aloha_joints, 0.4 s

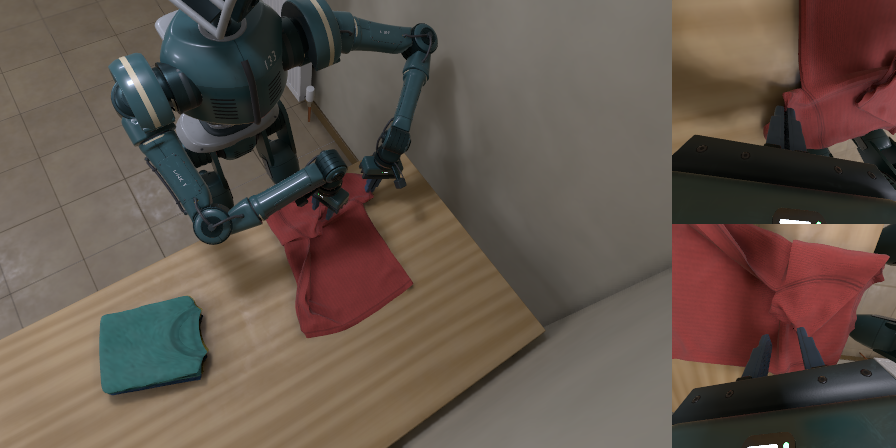R joints 58 -1 -75 94 -124 108 156, 353 77 905, 2 -6 -100, -94 -34 0, 36. L joints 36 70 -60 121 -107 70 26, 335 258 846, 0 -22 -97, -36 -91 21, 3. Torso joints 430. Base. Camera 807 -278 2010, -33 30 -90, 54 84 8
[0.621, 1.221, -1.054, 2.118, -1.869, 1.227, 0.447, 0.03, 1.009, -0.025, -1.314, 1.636, -2.156, 1.893, 2.730, 0.33, 0.430, 0.000, 0.000, 0.000]

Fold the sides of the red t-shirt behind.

[0.663, 1.188, -1.045, 2.160, -1.889, 1.322, 0.577, 0.01, 1.207, 0.105, -1.442, 1.676, -2.000, 1.794, 2.510, 0.33, 0.431, 0.000, 0.000, -0.001]
